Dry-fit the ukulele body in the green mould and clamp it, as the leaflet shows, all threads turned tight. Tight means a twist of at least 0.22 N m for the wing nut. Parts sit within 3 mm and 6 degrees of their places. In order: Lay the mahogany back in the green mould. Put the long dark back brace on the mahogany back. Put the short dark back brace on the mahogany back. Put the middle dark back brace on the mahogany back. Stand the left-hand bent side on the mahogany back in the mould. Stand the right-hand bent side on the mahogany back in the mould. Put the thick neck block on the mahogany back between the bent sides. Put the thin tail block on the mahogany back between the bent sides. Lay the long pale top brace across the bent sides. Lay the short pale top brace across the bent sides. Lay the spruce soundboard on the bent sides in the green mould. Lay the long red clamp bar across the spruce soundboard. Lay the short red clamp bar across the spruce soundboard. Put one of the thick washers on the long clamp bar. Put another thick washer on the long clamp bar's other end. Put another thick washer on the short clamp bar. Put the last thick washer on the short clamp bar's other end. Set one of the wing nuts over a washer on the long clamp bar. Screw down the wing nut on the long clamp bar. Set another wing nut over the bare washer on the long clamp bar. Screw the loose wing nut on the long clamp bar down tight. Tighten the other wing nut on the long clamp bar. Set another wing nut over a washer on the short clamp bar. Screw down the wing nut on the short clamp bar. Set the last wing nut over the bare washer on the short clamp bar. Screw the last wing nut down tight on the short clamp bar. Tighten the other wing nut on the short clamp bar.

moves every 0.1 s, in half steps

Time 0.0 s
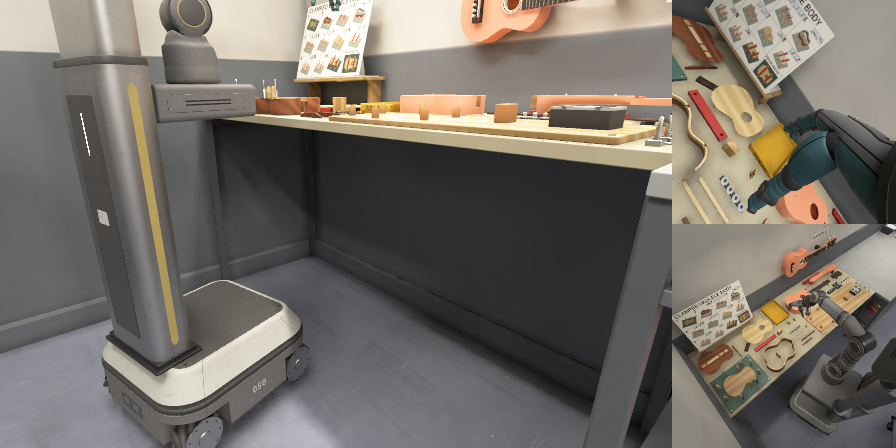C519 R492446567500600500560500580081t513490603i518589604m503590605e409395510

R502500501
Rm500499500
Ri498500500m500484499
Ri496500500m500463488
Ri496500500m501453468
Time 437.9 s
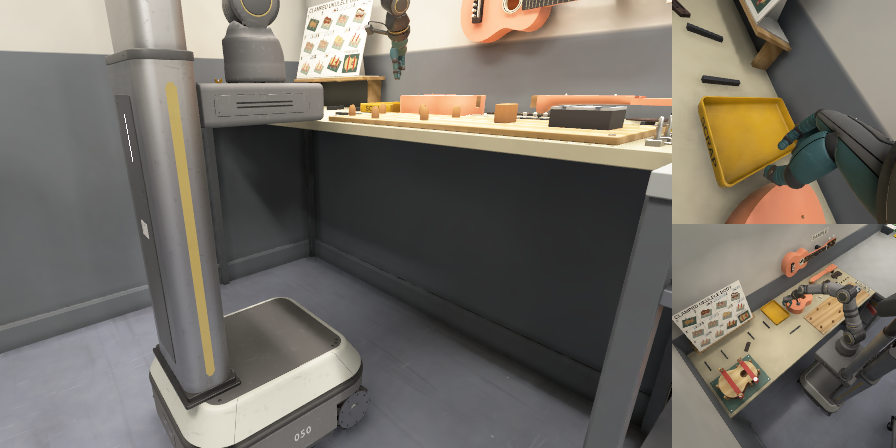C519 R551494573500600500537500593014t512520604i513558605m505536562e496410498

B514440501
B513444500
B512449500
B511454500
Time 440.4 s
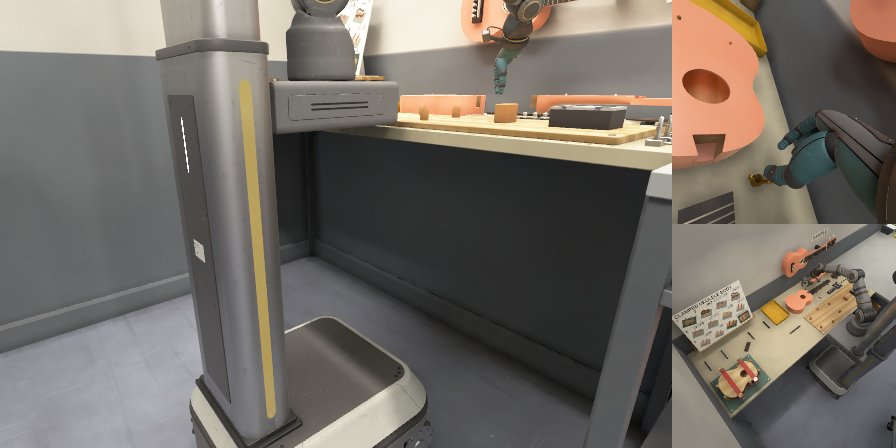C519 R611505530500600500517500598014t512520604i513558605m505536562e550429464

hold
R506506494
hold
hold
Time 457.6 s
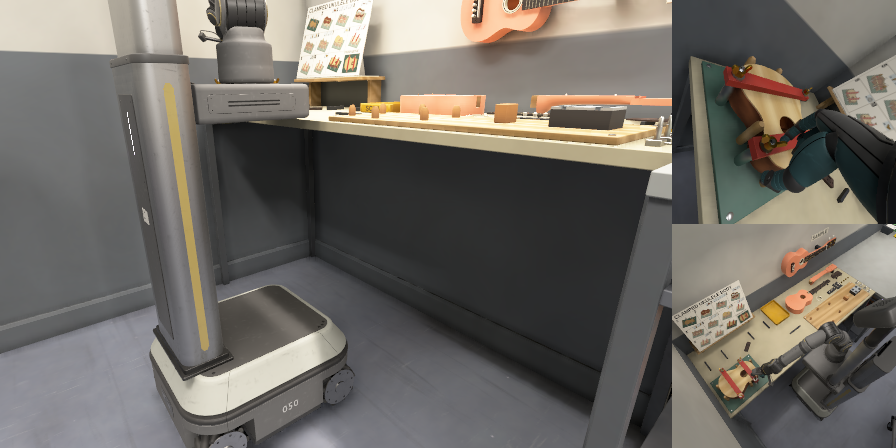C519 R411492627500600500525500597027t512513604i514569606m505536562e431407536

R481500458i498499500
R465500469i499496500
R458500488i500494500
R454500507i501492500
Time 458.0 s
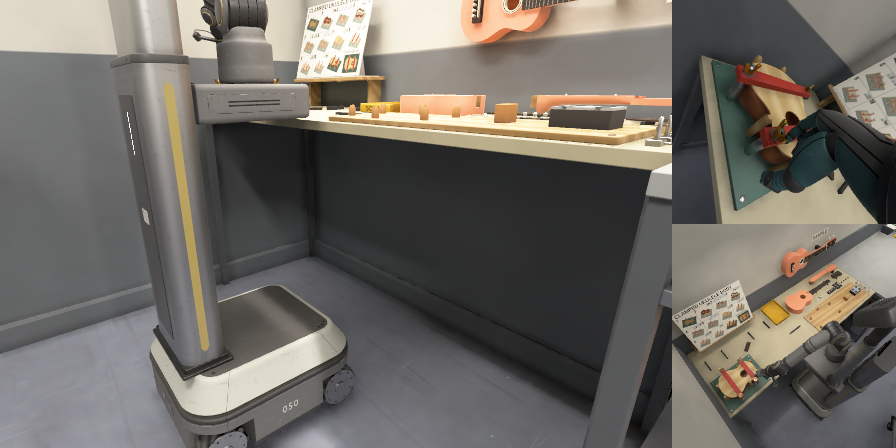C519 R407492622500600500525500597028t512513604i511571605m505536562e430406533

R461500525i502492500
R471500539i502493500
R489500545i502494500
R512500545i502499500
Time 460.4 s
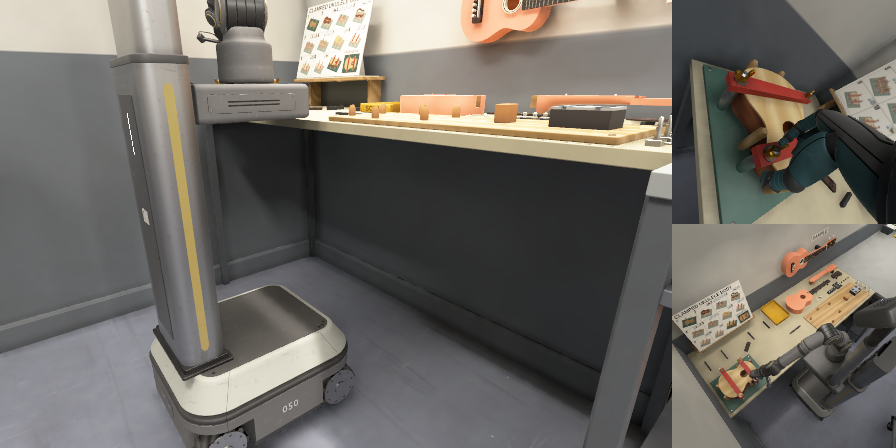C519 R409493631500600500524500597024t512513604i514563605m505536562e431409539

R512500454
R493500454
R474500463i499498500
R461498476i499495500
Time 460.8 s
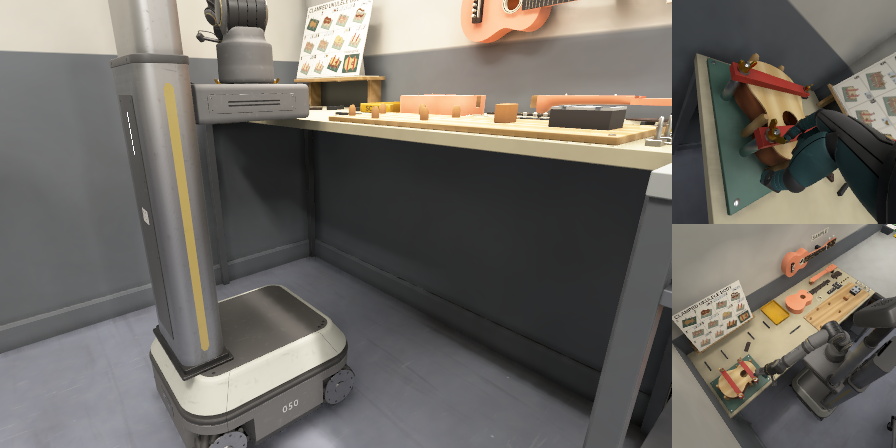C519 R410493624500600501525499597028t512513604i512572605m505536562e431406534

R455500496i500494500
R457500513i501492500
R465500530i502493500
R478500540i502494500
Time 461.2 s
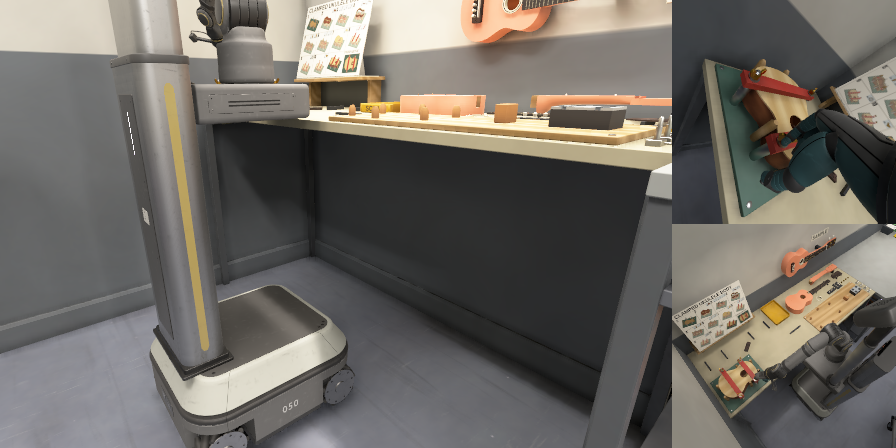C519 R404493624501600500526500597025t512513604i511565605m505536562e428408536

R496500545i502496500
R521500541i501501500
R539500529i501503500
R546500512i500505500
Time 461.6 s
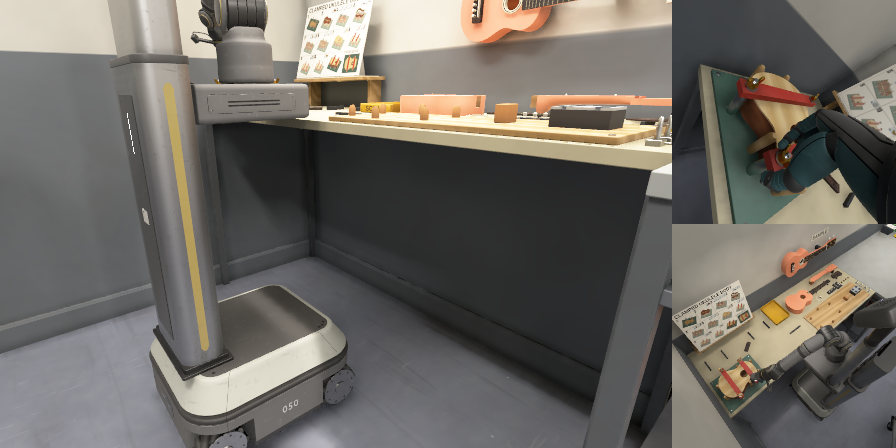C519 R405493631500600500525500597022t512513604i514560605m505536562e428410540

R545500492i500506500
R537498478i499506500
R526498474i499506500
R514498473
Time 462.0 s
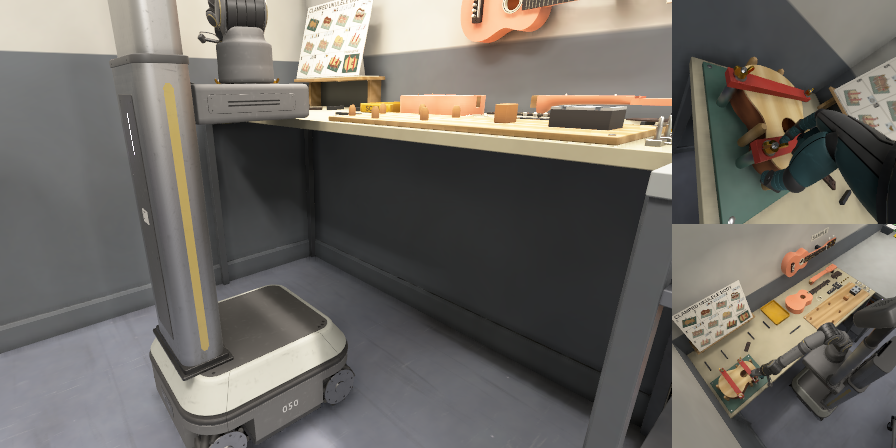C519 R410493629500600500525500597026t512513604i514567605m505536562e431408538

R504500474i498501500
R499500476i498498501
R496500476i498496501
R492500479i499494500
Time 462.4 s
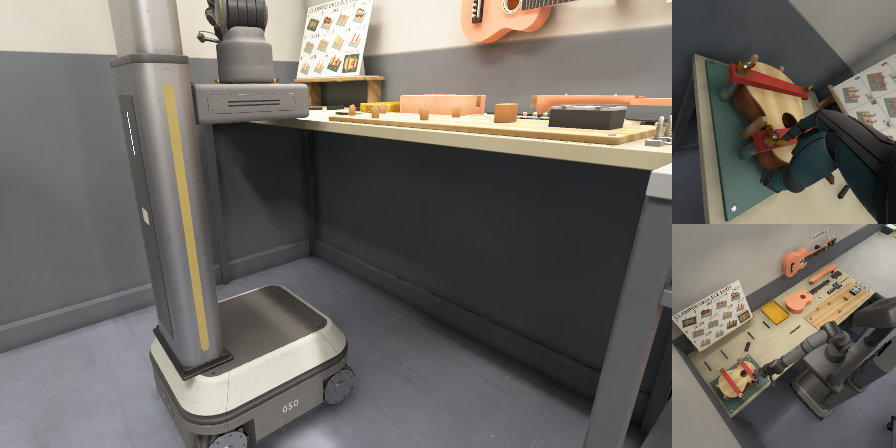C519 R410493625500600501525499597029t512513604i512573606m505536562e431406535

R493500484i500491500
Ri500490500
Ri501488500
Ri501486499
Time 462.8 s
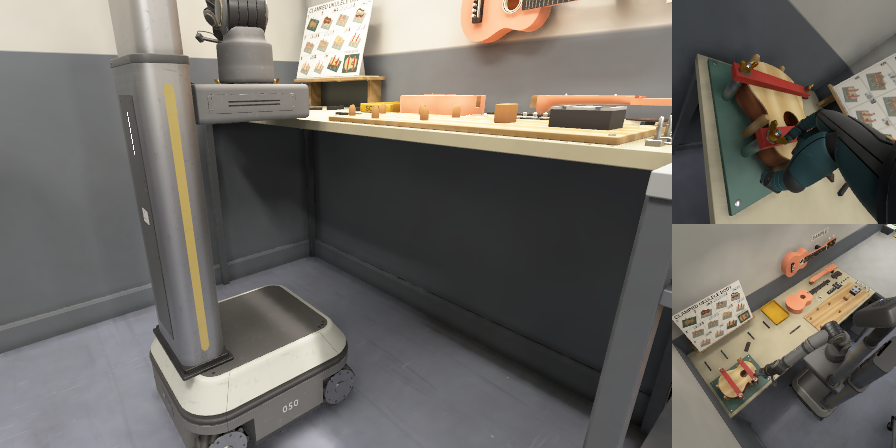C519 R410493624500600501525499597029t512513604i511573605m505536562e431406534

Ri502485499
Ri502485499
R497500493i502485499
R494500491i502484498
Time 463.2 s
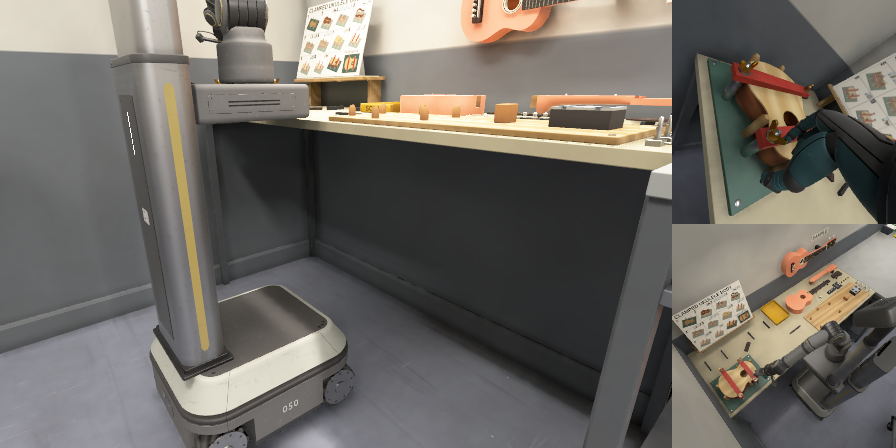C519 R410493624500600500525499597028t512513604i511570605m505536562e431406534

R490500489i502483498
Ri503483498
Ri503483498
Ri503482498
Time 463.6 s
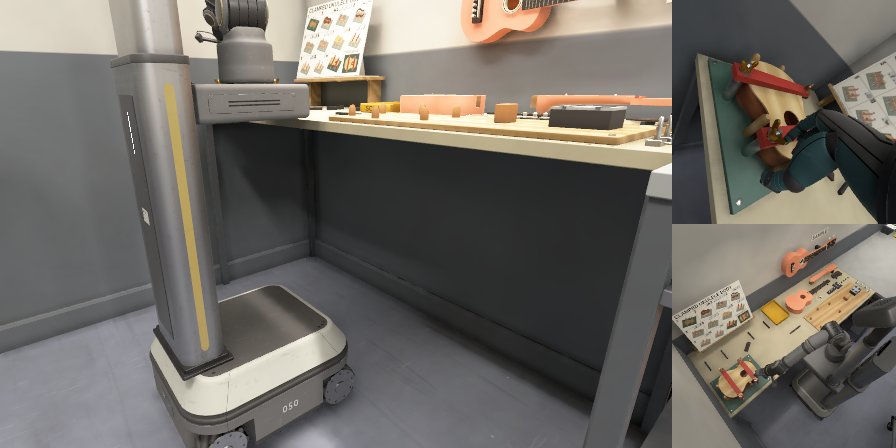C519 R410493624500600500525500597027t512513604i512569605m505536562e430406534

R493498493i503482498
Ri503481498
hold
R498498496i503480497
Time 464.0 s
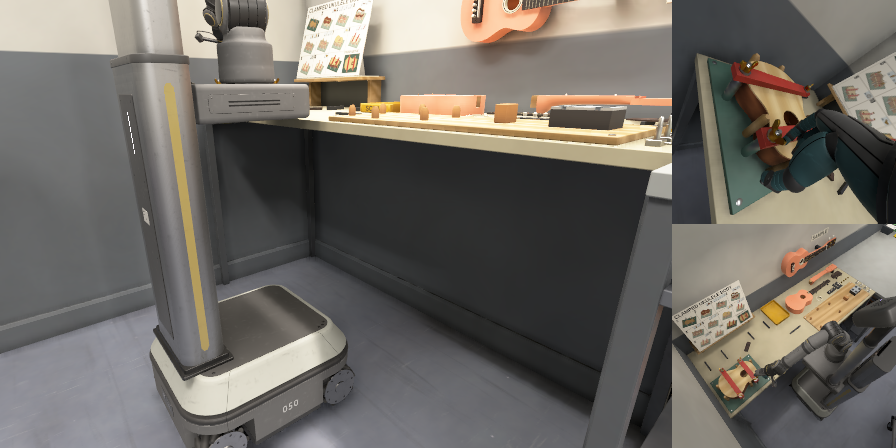C519 R410493624500600500526500597027t512513604i512568605m505536562e430406534

R506498501
R510492504
R511480502i503482496
R504466500i502485497
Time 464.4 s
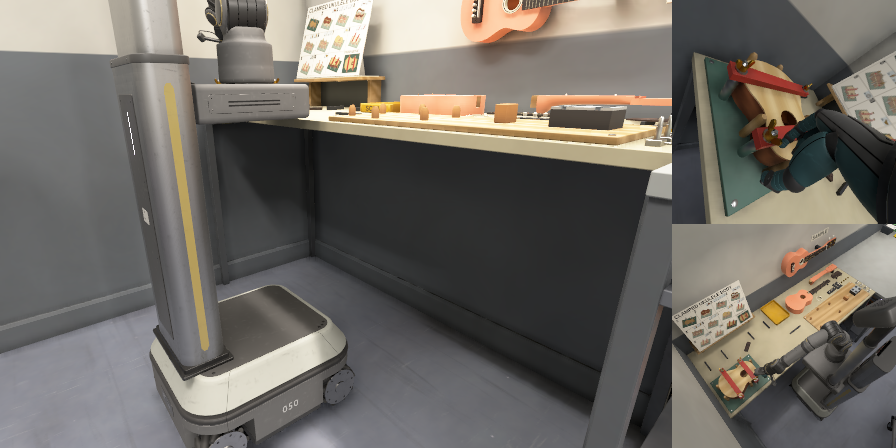C519 R411492625500600500525500597023t512513604i514560605m505536562e431406535

R501452498i501489497
R498458499i500501500
Ri498513502
R503488499i498515503
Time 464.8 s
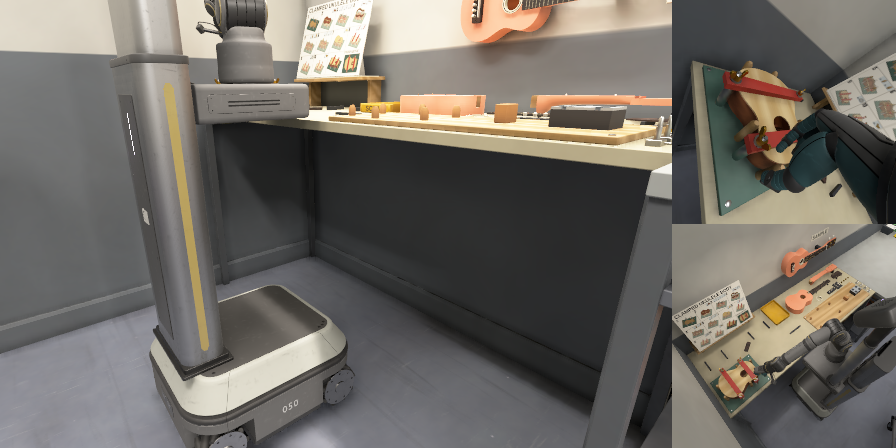C519 R411486625500600500525500597019t512513604i514554603m505536562e433404533

hold
hold
Ri500502500
R507498504
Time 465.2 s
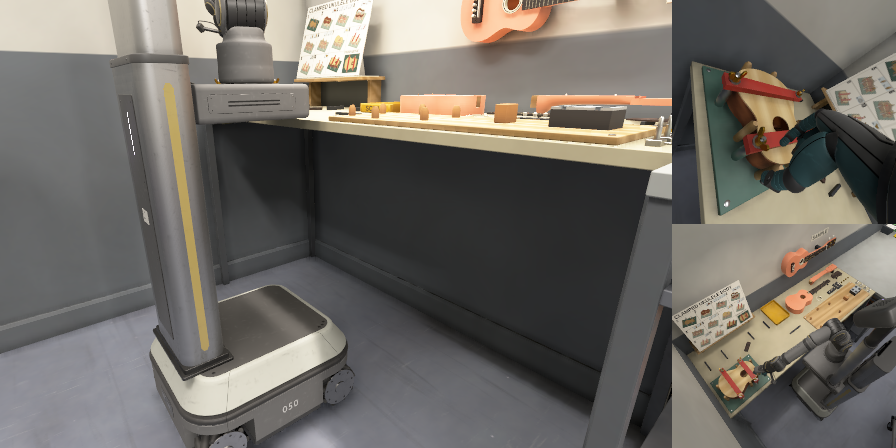C519 R411485625500600500525500597025t512513604i513565605m505536562e433404532

R524500522500498500500
R546500543500496500500
R571502565500492500500
R586502577500490500500
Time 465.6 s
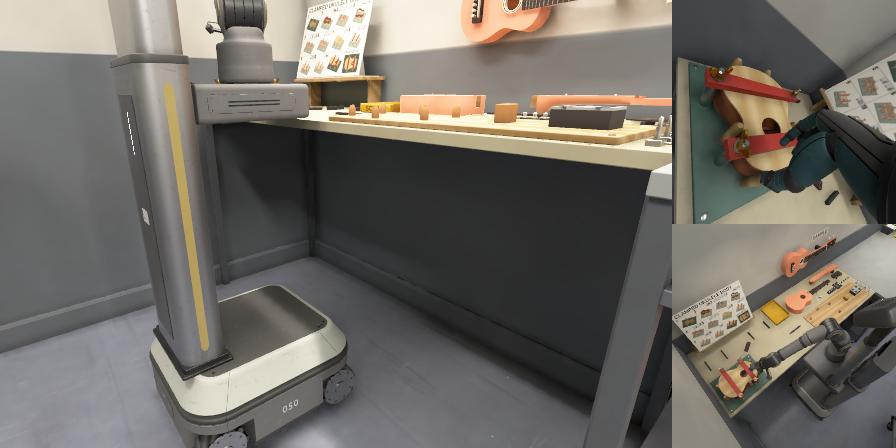C519 R418486632500600500522500598025t512513604i513566605m505536562e435406536

R596502585500490500500
R598502589500490500500
R598502589500490500500
R594504584502490501500
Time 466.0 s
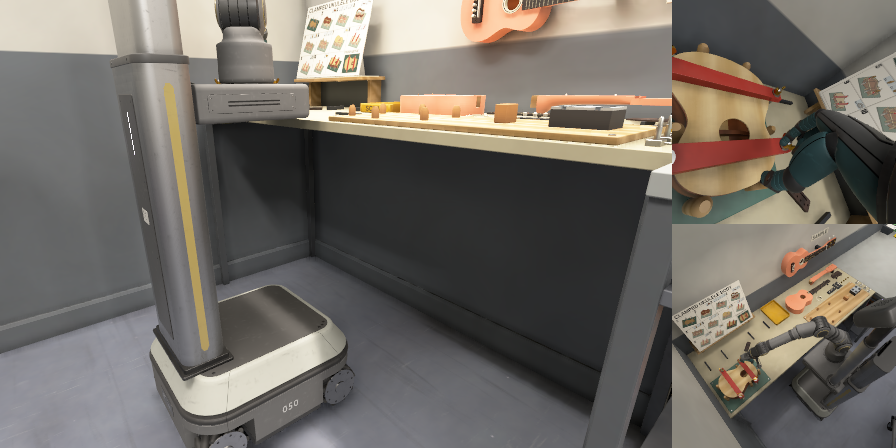C519 R434486646501600499516501599025t512513604i513566605m505536562e443412545

R579504570502492501500
R562504552502494501500
R538502530
hold
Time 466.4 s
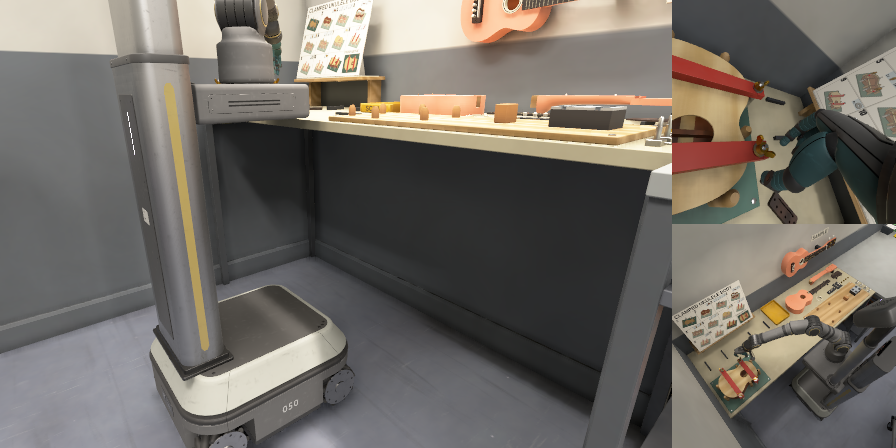C519 R443487654500600499513501599025t512513604i513566605m505536562e449419552

hold
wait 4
R498498499
hold
hold
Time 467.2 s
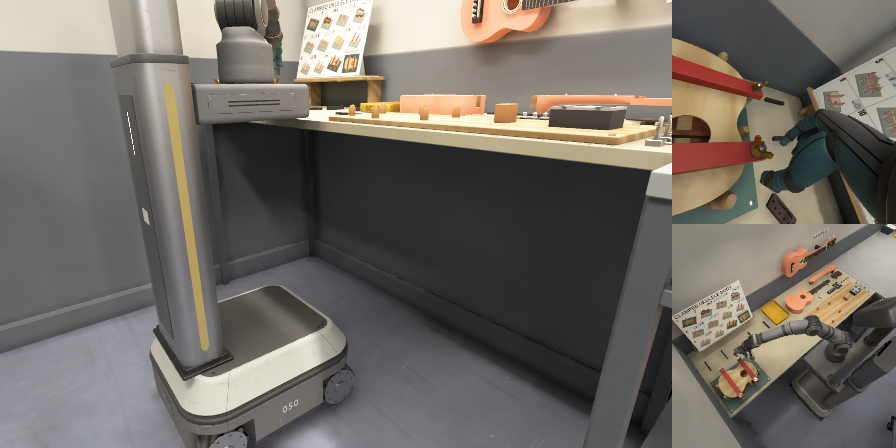C519 R443487654500600500513500599025t512513604i513566605m505536562e449419553

hold
R501514498
R502530497
R504536493
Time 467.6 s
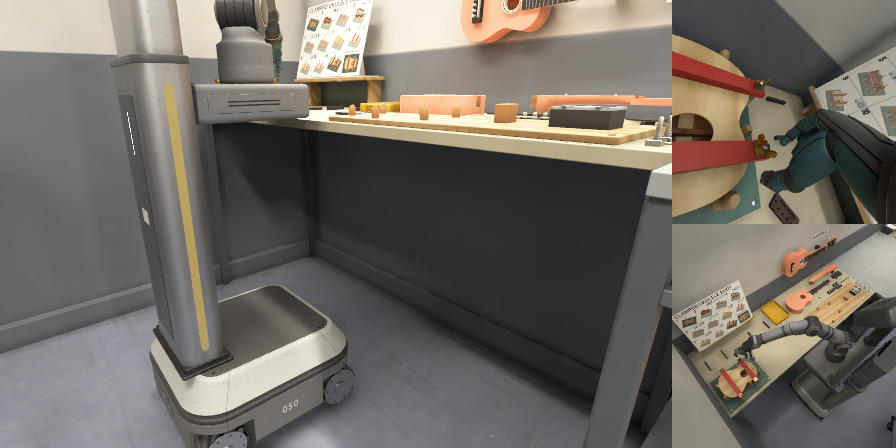C519 R443490654500600500513500599025t512513604i513566605m505536562e449420553

R505530489
R504516482
R502508478
R499502476
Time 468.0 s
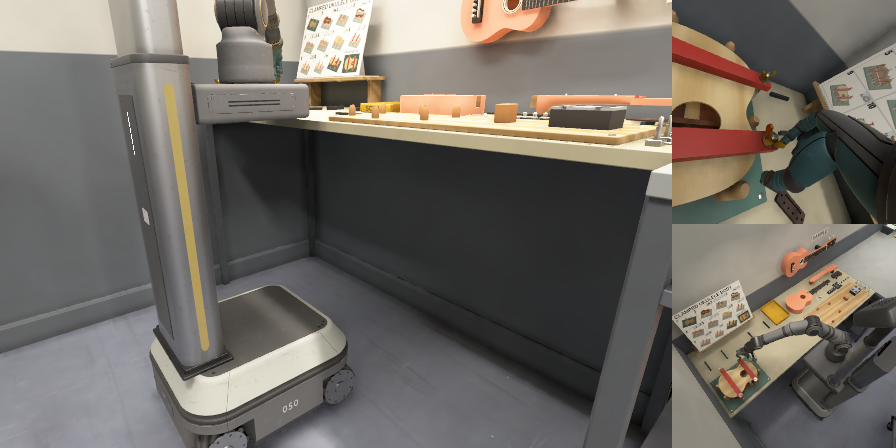C519 R443493652500600500513500599026t512513604i513566605m505536562e449419552

R496498479
R494498480i500497500
R490498482i500494500
R486500484i500491500
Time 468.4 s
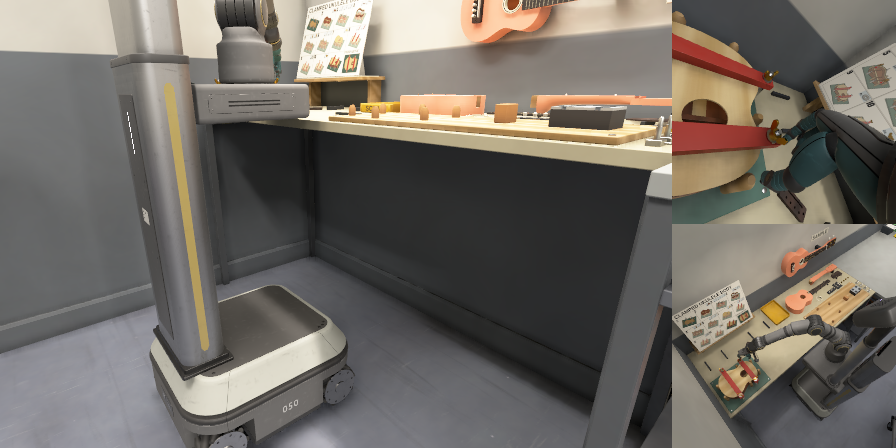C519 R442493649500600500513500599029t512513604i512572605m505536562e448416550

R482500487i501490500
R486500489500498500500i502489500
Ri502488499
Ri503487499
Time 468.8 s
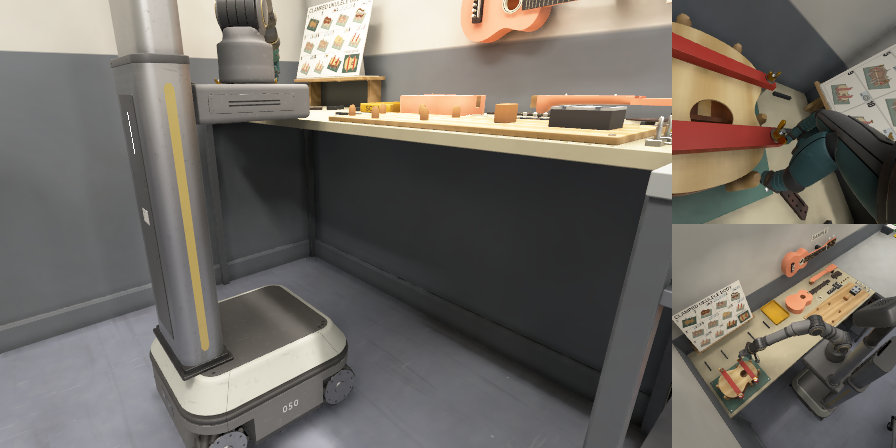C519 R441493648500600500514500599028t512513604i510571605m505536562e447416549

R493498496i503486499
Ri504485499
Ri504485499
R498498496i504484499
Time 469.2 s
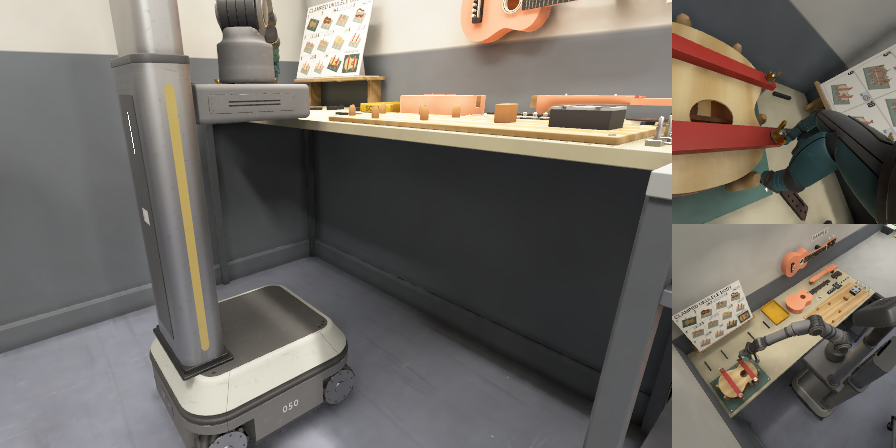C519 R441493648500600500514500599027t512513604i511569605m505536562e447416549

R506498499i504484499
R512490500i503484498
R510480499i503485498
R506468499
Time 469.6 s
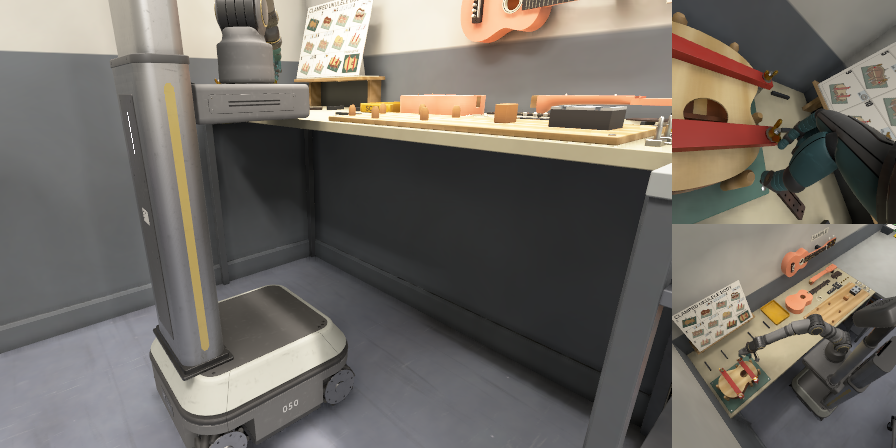C519 R443492649500600500513500599022t512513604i514558604m505536562e449416550

R503454499i501495499
R504458500i499506501
R503470499i498511502
Ri498511501
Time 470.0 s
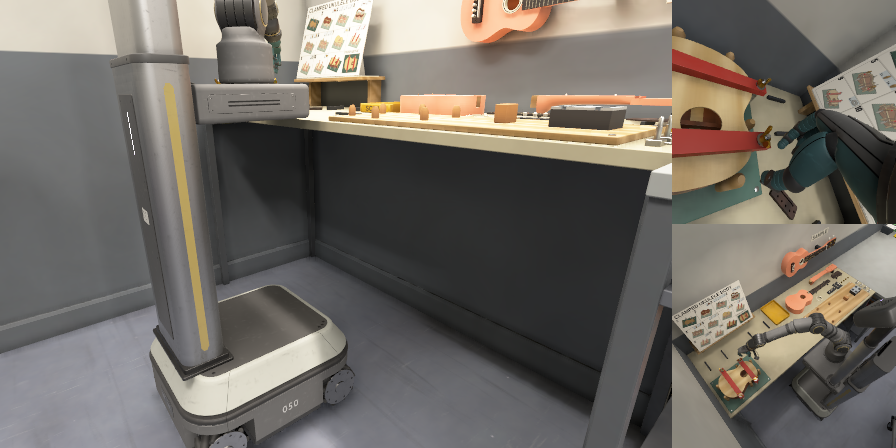C519 R443486649500600500513500599022t512513604i514559605m505536562e449414548

hold
Ri499503500
hold
hold
hold
R503500499
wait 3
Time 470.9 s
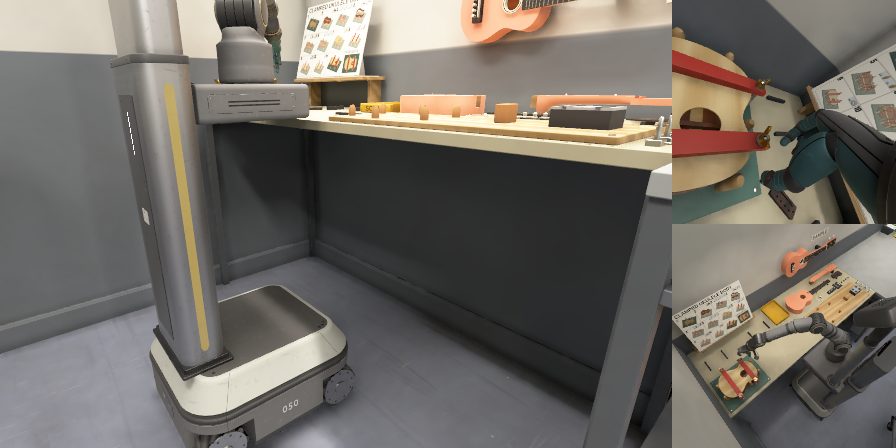C519 R443485649500600500513500599025t512513604i512566605m505536562e449414548

R490474489t500494500i500505500
R478450479t500490500i500510500
R468436471
R469438474
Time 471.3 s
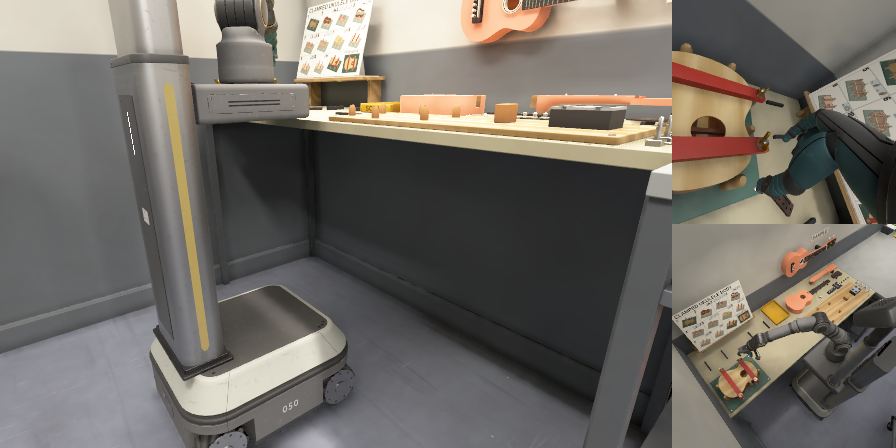C519 R439478646500600500513500599038t512505604i512575605m505536562e448411545

R479456480
hold
hold
hold
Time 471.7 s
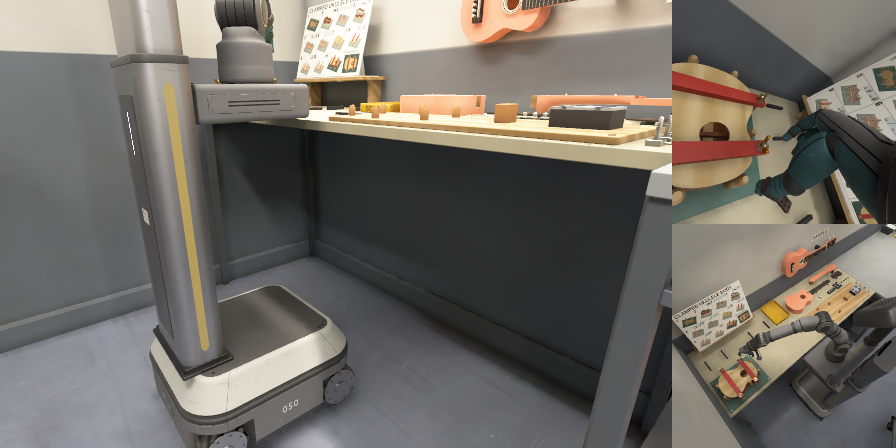C519 R437475644500600500513500599040t512503604i512576605m505536562e447409542

hold
hold
hold
hold
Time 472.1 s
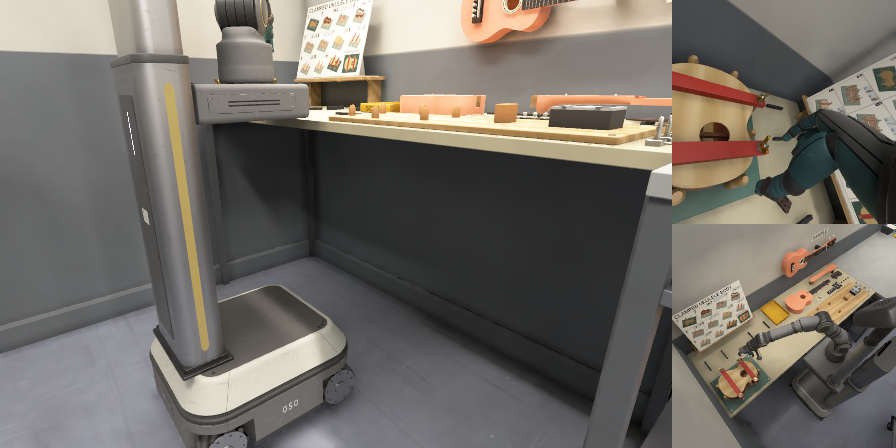C519 R437474644500600500513500599040t512503604i512576605m505536562e447409542

hold
hold
hold
hold
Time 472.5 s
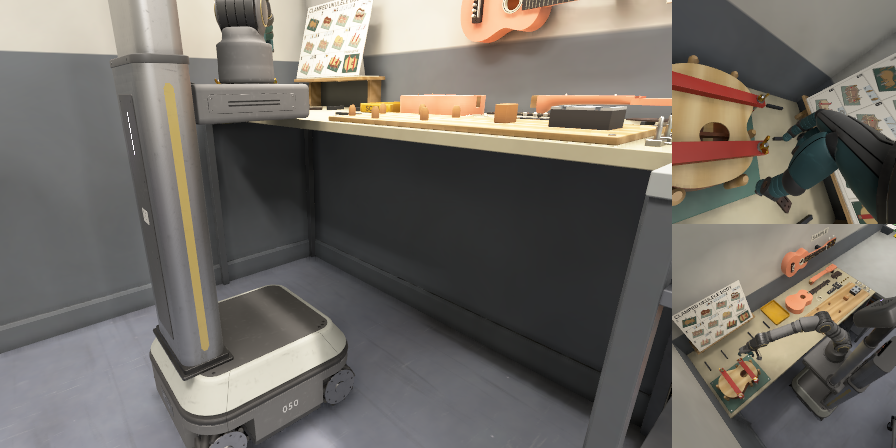C519 R437474644500600500513500599040t512503604i512576605m505536562e447409542

done
